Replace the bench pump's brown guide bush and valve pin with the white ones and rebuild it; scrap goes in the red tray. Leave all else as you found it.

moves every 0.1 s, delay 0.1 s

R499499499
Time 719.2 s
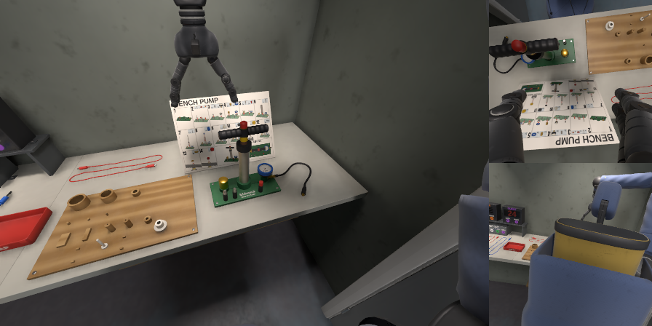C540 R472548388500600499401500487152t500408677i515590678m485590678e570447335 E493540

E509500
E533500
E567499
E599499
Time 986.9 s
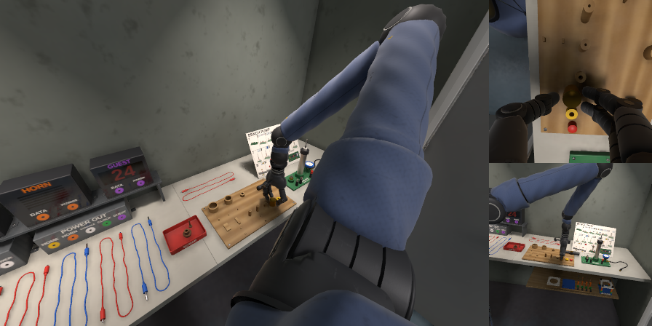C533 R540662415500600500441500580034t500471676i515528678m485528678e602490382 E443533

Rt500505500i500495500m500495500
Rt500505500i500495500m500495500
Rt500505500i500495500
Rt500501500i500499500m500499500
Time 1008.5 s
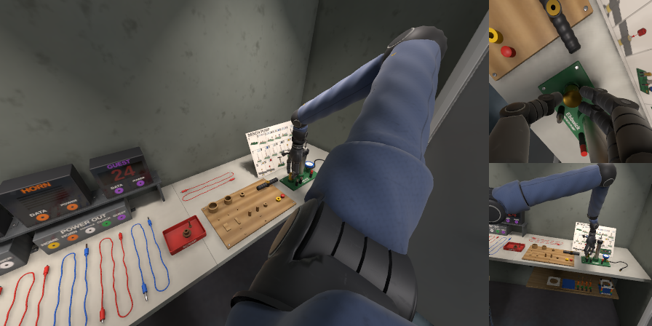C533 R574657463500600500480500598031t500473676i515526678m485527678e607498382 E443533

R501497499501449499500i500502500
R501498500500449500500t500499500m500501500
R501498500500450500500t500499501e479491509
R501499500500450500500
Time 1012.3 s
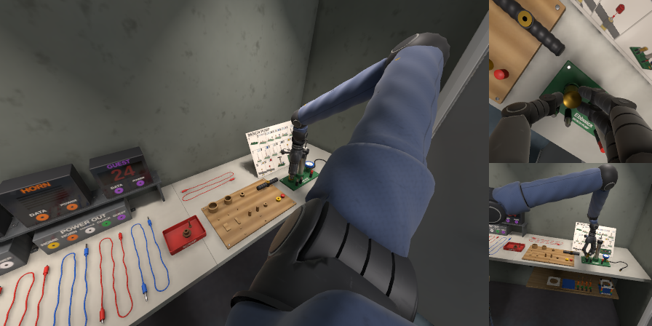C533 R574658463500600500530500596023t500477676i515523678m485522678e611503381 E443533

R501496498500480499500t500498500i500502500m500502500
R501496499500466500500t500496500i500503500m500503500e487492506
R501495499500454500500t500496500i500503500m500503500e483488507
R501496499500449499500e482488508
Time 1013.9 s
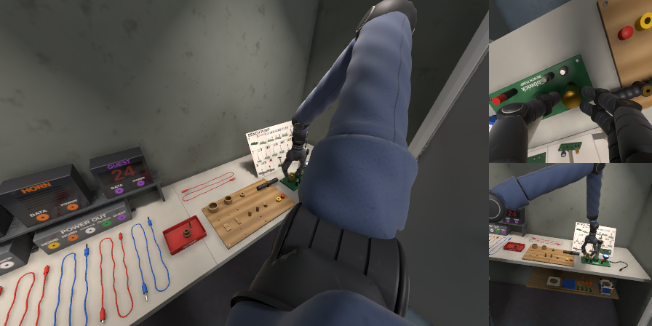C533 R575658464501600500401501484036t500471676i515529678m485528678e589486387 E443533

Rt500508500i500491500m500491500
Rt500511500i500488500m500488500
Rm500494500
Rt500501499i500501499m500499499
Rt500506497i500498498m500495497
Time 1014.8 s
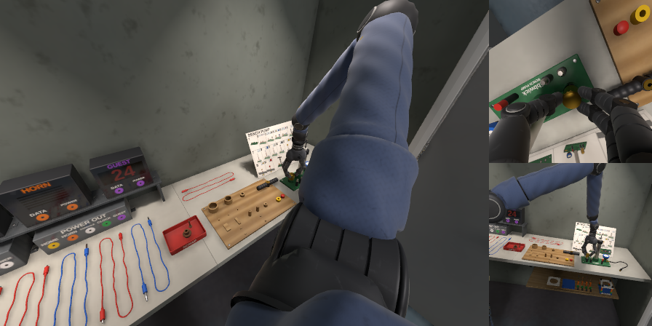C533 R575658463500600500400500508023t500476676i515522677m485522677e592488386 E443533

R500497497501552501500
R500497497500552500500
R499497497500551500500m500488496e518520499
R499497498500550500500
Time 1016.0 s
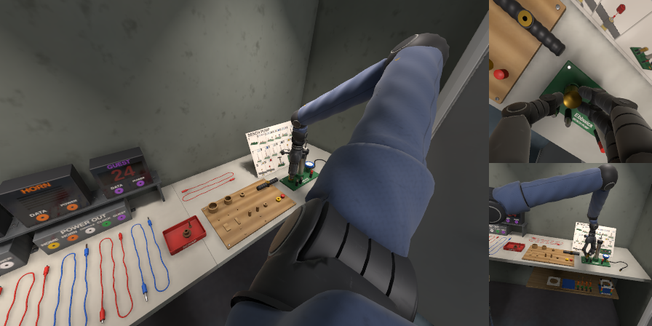C533 R574658463501600500531500595023t500478676i515523677m485523678e612503381 E443533

R501497498500499500500t500505498i500495499m500494498
R501497498500496500500t500499500i500501500m500501500
R501496498500489500500t500498500i500502500m500502500
R501496499500480500500t500497500i500503500m500503500
R501496499500466500500t500496500i500503500m500503500
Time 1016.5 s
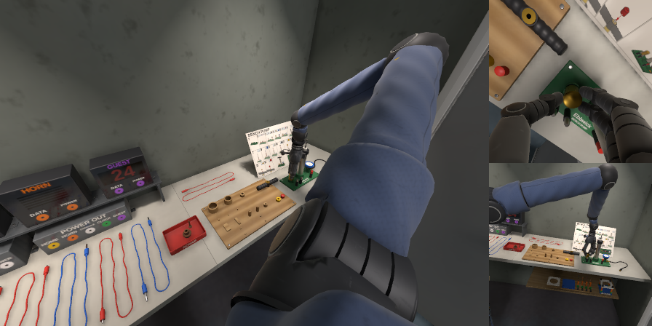C533 R574658463500600500519500598027t500476676i515526678m485525678e610502381 E443533

R501496499500454499500e483489507
R501496499500450499500i500501500e480487508
R501497499500450500500m500501500e481489508
R501498500500449500500t500499501
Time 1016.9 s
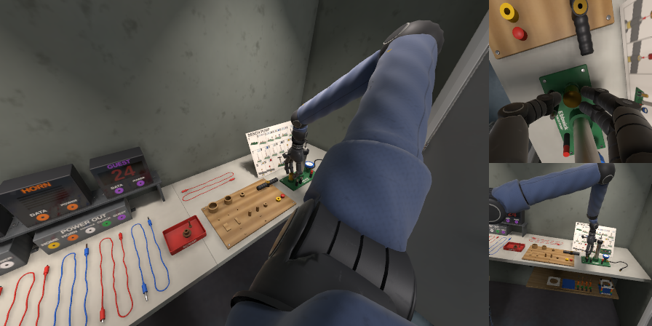C533 R575657463501600500453500588033t500472676i515528678m485528678e603494383 E443533

R501499500500449500500t500498501i500501500
R501500500500450499500
R501500500500450499500e476492510
R500500499500455500500
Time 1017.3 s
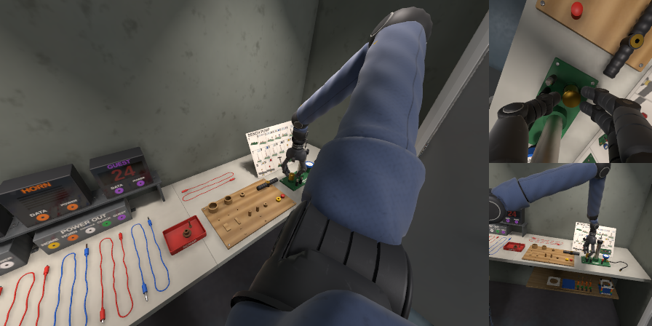C533 R575657464501600500405501530035t500471677i515528678m485528678e593489386 E443533

R500499499500464500500
R500499499501477500500
R500499499
R500498499500498500500
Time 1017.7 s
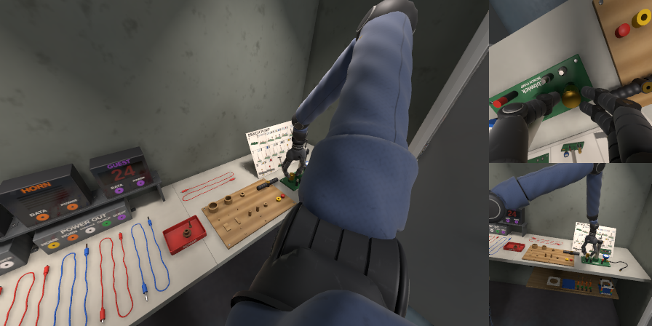C533 R575658464501600500401501484035t500471677i515529678m485528678e589486387 E443533

hold
Rt500501500i500499500m500498500
Rt500509500i500491500m500490500
Rt500502499i500498499m500498499
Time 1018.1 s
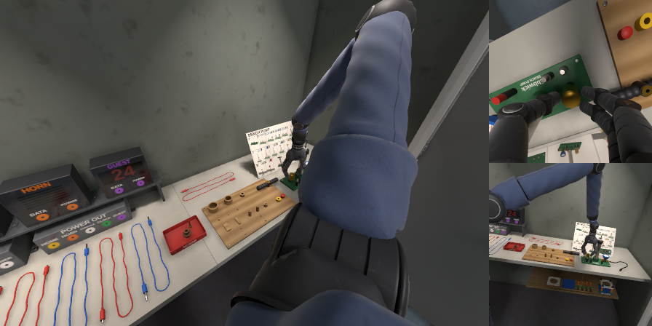C533 R575657464501600500401501483034t500471677i515528678m485527678e589486387 E443533

Rt500507498i500494499m500494498
Rt500511496i500494498m500493497
Rt500514495i500491497m500490497
hold
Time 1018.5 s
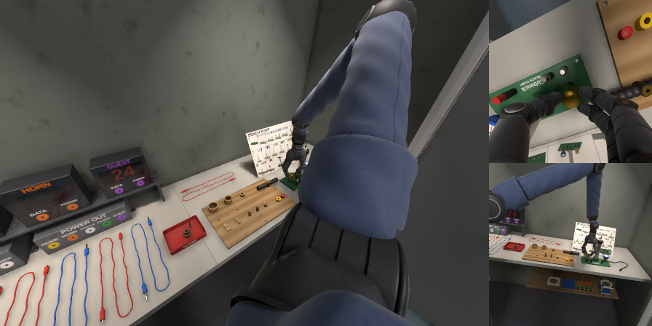C533 R575658464501600500401501483025t500475676i515522677m485522677e588486387 E443533

R500498498500514501500t500514495i500491497m500490497
R500498498500535501500i500492498e517514499
R500498497500548501500
R500498497500552500500
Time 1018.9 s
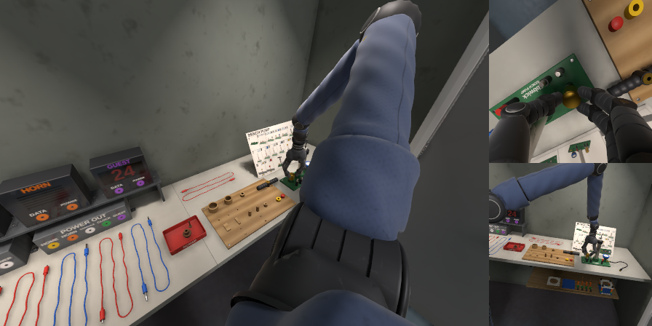C533 R575658464500600500402500518023t500476676i515521677m485522677e595490385 E443533

R500498497500552500500e521520498
R500498497500551500500
R499498497500551500500
R499498497500550501500
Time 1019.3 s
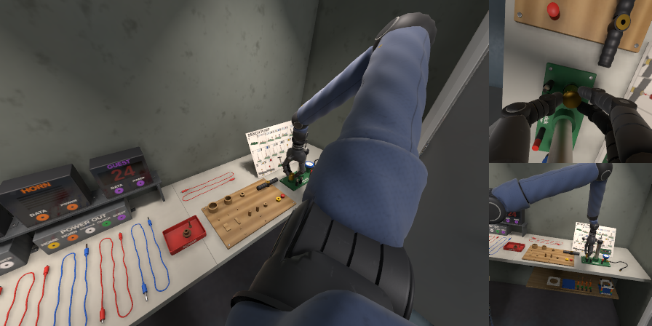C533 R575658463500600500443500582023t500476676i515522677m485522677e604496383 E443533

R499498498500550501500e515519499
R499498498500551500500
R499498498500547500500
R500498498500528500500
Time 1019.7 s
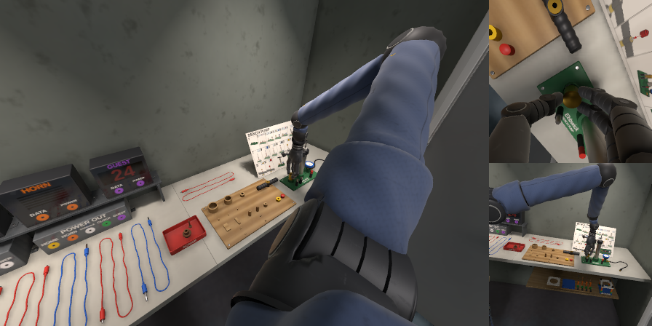C533 R574658463500600500515500599023t500477676i515522678m485523678e611503381 E443533

hold
hold
Rt500511496i500491497
R500498498500499500500t500505499i500496499m500495499
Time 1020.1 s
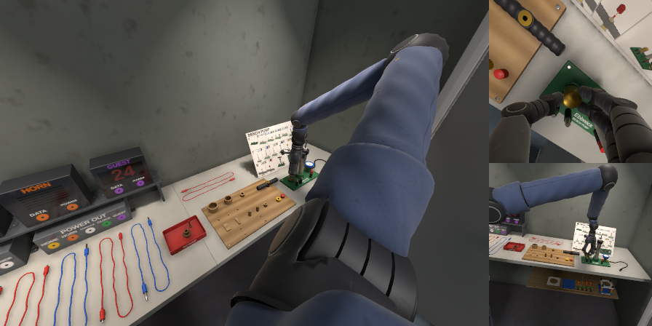C533 R574658463501600500530500595023t500477676i515522678m485523678e612503381 E443533

R501497498500497500500t500499500i500501500m500501500
R501497498500489500500t500498500i500502500m500502500
R501497498500480500500t500497500i500502500m500503500
R501496499500467500500t500497500i500502500m500503500
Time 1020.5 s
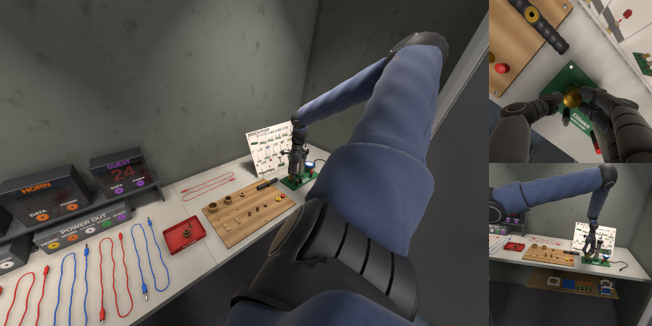C533 R574658463500600500514500599028t500475676i515526678m485525678e610502381 E443533

R501496499500455499500e483489507
R501497499500450499500e480487508
R501497499500449500500t500498500i500502500
R502497500500449500500m500501500
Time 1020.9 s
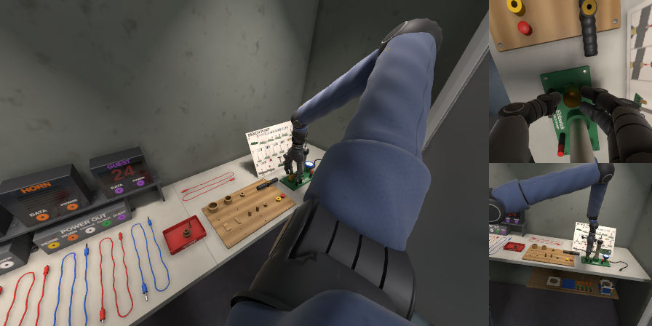C533 R575657463501600500445500583032t500472676i515527678m485527678e603495383 E443533

R501499500500449500500t500498500
R500500500500450499500e478492510
R500500500500450499500
R500500499500455500500
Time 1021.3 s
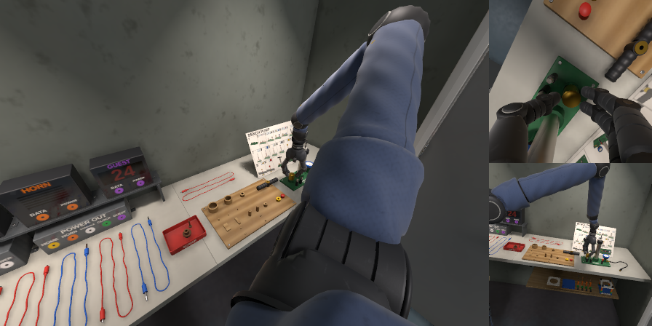C533 R575657464501600500402501521035t500471676i515528678m485528678e594489386 E443533

R500500499500464500500e483498509
R501499499501477500500
hold
R500498499
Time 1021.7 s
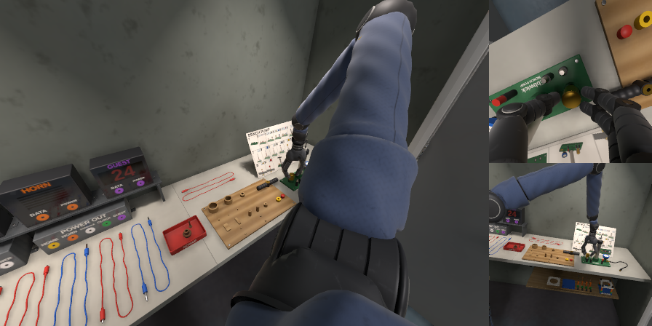C533 R575658464501600501401501484035t500471676i515528678m485528678e589486387 E443533

R500498499500500500500
hold
Ri500499500m500499500
Rt500508501i500491500m500491500
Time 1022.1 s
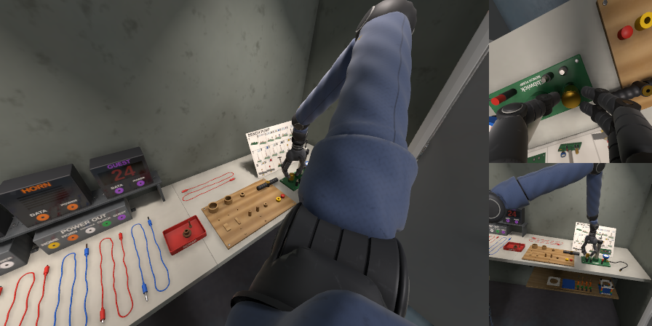C533 R575658464501600500401501484035t500471676i515528678m485528678e589487387 E443533

Rt500511501i500488500m500488500
Rt500505500i500497500m500497500
Rt500502498i500500499m500500499
Rt500507496i500496497m500496497
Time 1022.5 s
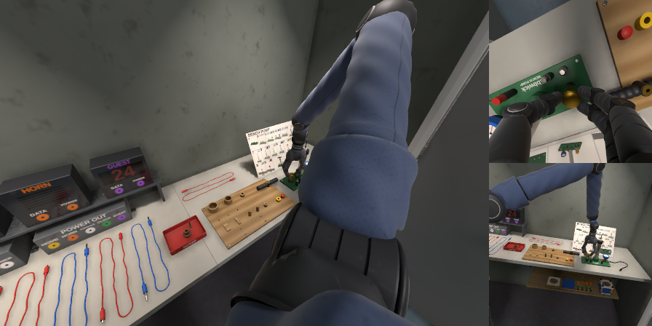C533 R575658464501600500401501484027t500474677i515523679m485523679e589487387 E443533

Rt500513494i500491496m500491496
R500498498500514500500t500512495i500492497
R500497498500535501500t500514495i500490497m500490497
R501497497500548501500e522518497
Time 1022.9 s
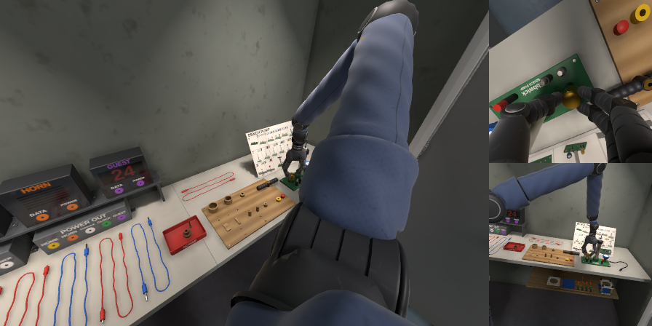C533 R575658463500600500400500509024t500476676i515521677m485522677e593489386 E443533

R501497497500552501500
R500497497500552500500m500489497
R499497497500550500500e519519499
R499497498500550500500
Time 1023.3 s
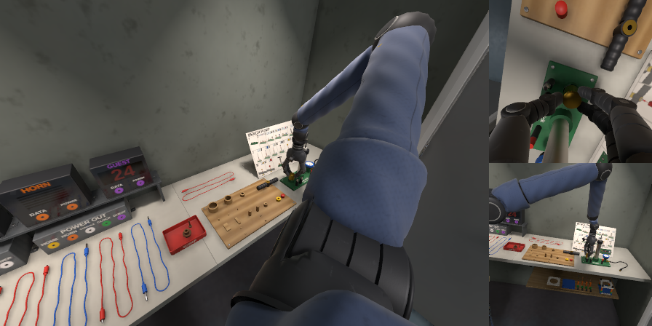C533 R575658463500600500435500576023t500476676i515522677m485523678e602495383 E443533

R499497498500550501500
R499497498501550501500
R500497498500550500500e512519500
R499497498500546500500
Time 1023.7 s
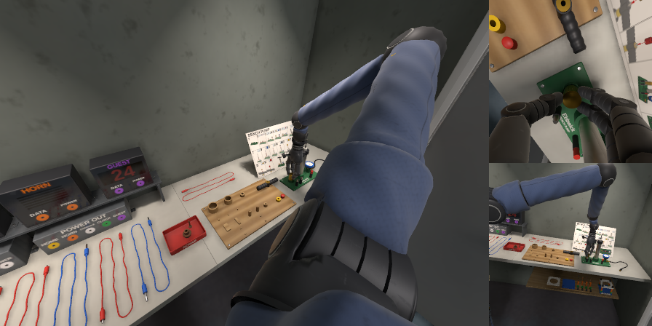C533 R574658463500600500507500600023t500477676i515522678m485523678e610501382 E443533

R500497499500527500500
hold
R500497498500501500500
hold
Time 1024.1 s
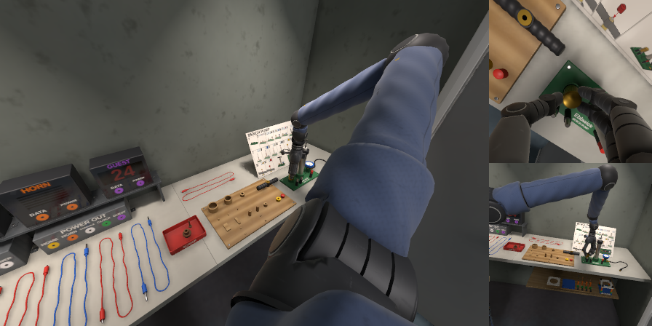C533 R574658463501600500530499595023t500477676i515522678m485523678e612503381 E443533

hold
R501497498500499500500t500508498i500492498m500492498
R501497498500496500500t500502499i500498499m500498499
R501496498500489500500t500499500i500501500m500501500
R501496498500480500500t500498500i500502500m500502500
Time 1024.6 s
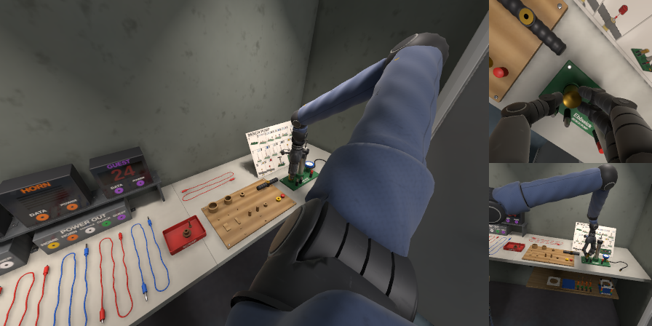C533 R574658463501600500523500597026t500476676i515524678m485524678e611503381 E443533

R501496499500467500500t500497500i500503500m500503500
R501496499500455500500t500497500m500503500
R501496499500450499500e481488508
R501497499500449499500i500502500m500502500e479488509
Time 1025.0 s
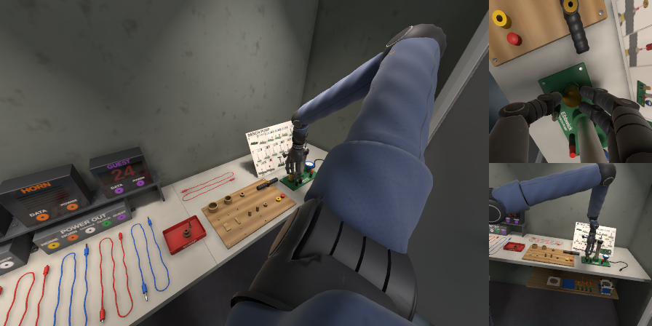C533 R575657463501600500462500593032t500473676i515527678m485527678e605497383 E443533

R501498499500449499500t500499500
R500499500500449500500t500498501
R501500500500449500500e478492510
R501500500500450500500
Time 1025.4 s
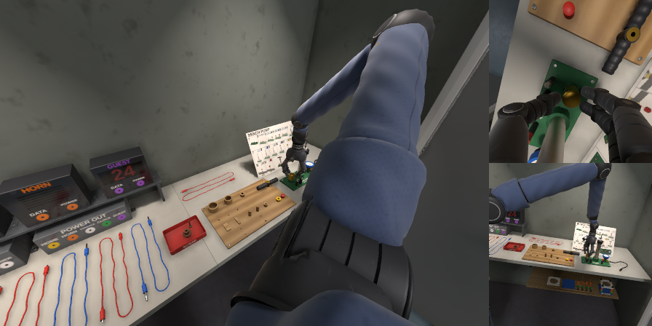C533 R575657464501600500408500539035t500471677i515528678m485528678e596490385 E443533

R500500499500455500500t500499500
R500500499500464500500
R500498499500477500500
R500498499501491500500
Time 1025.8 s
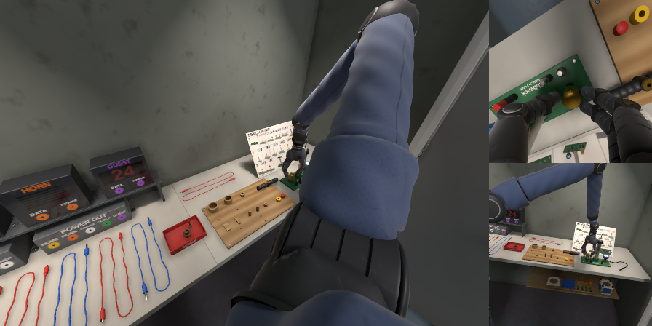C533 R575658464500600500401500485036t500470677i515528678m485528678e590487387 E443533

hold
hold
Rt500501500i500499500m500499500
Rt500510500i500490500m500490500
Rt500502499i500498499m500498499
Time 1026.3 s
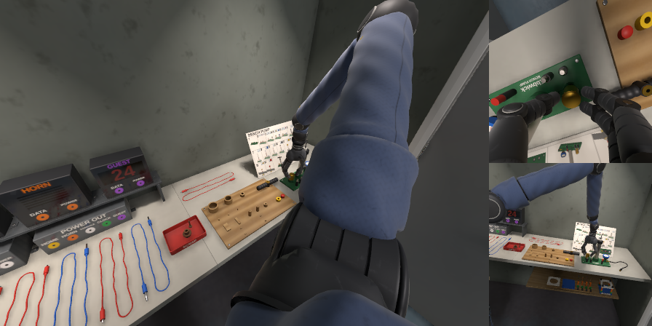C533 R575658464500600501401500484035t500470677i515528678m485528678e590487387 E443533

Rt500507498i500494498m500494498
Rt500511496i500493497m500493497
Rt500514495i500490497m500490497
hold
R500497498500513500500t500513495i500491497m500491497
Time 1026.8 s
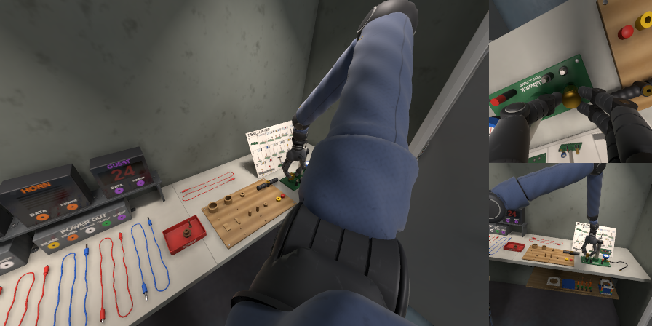C533 R575658464500600501401500484024t500476676i515522677m485522677e590487387 E443533

R500497498500535500500e514513500
R500497498500548501500
R500497497500551501500t500513496
R500497497500551501500
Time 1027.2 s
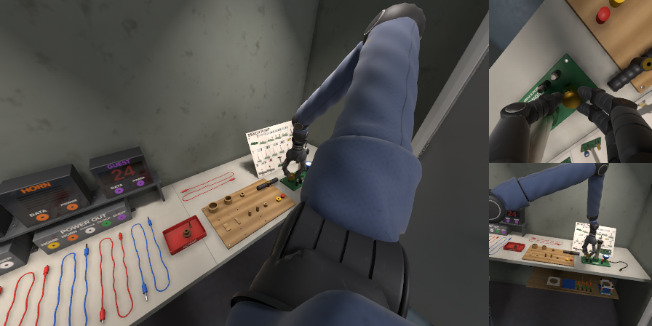C533 R575658463500600500407500537024t500476676i515522677m485522677e598492385 E443533

R500497498500551500500e518519499
R499497498500550500500
R499497498500550500500
R500497498500550501500
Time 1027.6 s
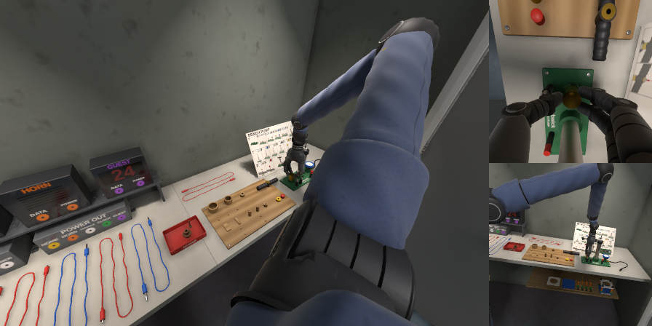C533 R575658463501600500460500591023t500477676i515522677m485523677e607499383 E443533

R500497498501550501500e513519499
R500497498500546500500
R500497499500527500500
R500497499500509500500t500511496i500489497m500489497
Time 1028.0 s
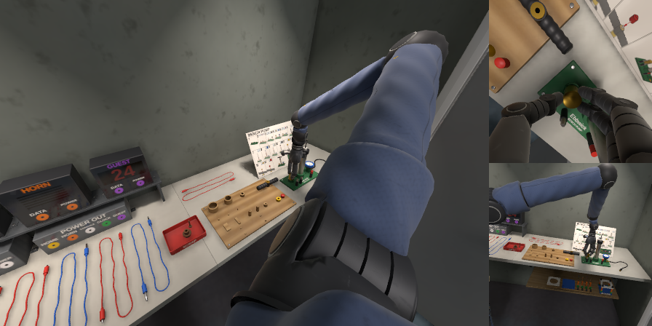C533 R574658463500600500528500596023t500477676i515523677m485523677e612503381 E443533

hold
hold
R501497498501498500500t500508497i500493498m500492498
R501497498501496500500t500502499i500498499m500498499
